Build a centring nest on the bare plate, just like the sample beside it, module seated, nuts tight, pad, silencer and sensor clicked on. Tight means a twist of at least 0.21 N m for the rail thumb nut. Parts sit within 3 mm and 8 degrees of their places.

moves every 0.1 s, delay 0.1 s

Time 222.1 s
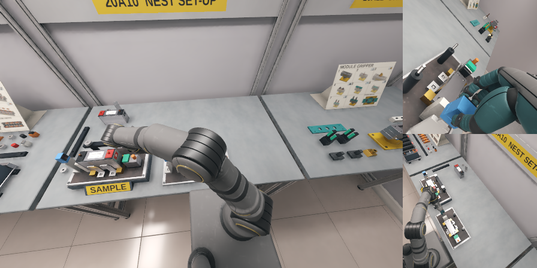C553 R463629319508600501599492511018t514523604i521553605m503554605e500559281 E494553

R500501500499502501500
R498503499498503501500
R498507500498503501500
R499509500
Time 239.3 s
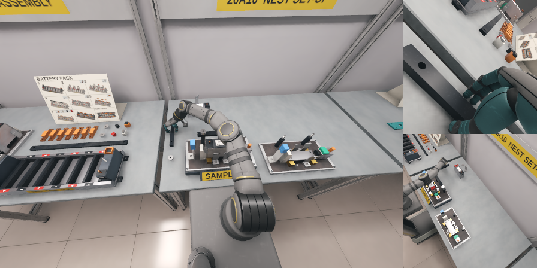C553 R453668383500600501400500492036t513515604i518564606m503564605e529605329 E494553

Ri500494500
Rt500504500i500494500m500495500
Rt500504500i500494500m500495500
Rt500504500i500494500
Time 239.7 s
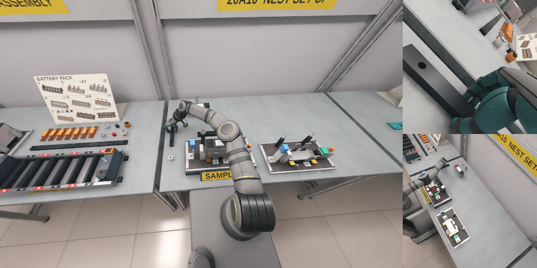C553 R453668383500600501400500492024t513520605i518556606m503558605e529605329 E494553

Rt500504500i500498499m500495500
R501499500t499500500m500495500
Rt500501500i500496499m501500500
Rt500509498i499491498m501499499
Rt501516495i499487497m501496498
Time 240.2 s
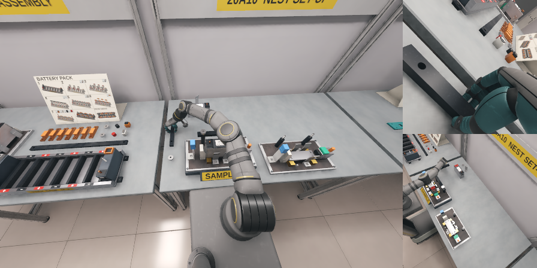C553 R453668383500600501400500492020t513522605i518554606m504555605e529605329 E494553

Rt502520493i499485495m500494497
R502498500t502519494
R505490499500501500500i499485495m500494498
R511480499500503500500
R522468497500506500500
